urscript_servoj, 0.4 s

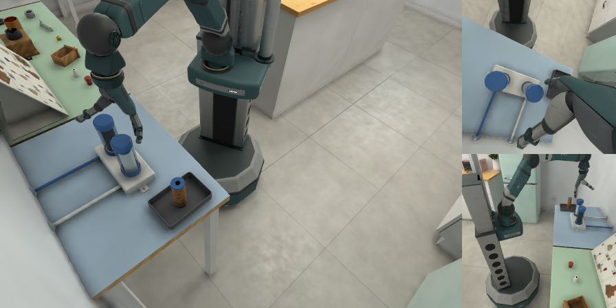R joints 5 27 69 76 -131, 644 -84 1037, 46 -49 -74, -38 64 -67, 96, tips 15 -8 123, 25 132 109, 4 138 115. Torso joints 499. Base. Camera 1016 343 1566, -60 -15 -78, -32 95 6
servoj([0.0825, 0.4755, 1.1981, 1.3269, -2.2881])
rq_move(0)
set_thumb([0.015, -0.008, 0.123])
set_index([0.025, 0.132, 0.109])
set_middle([0.004, 0.138, 0.115])
set_torso([0.499])
set_base([0.000, 0.000, 0.0000])

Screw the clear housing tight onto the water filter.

servoj([0.0908, 0.5948, 1.1554, 1.3892, -2.4943])
set_thumb([0.018, -0.009, 0.123])
set_base([0.000, 0.000, -0.0001])
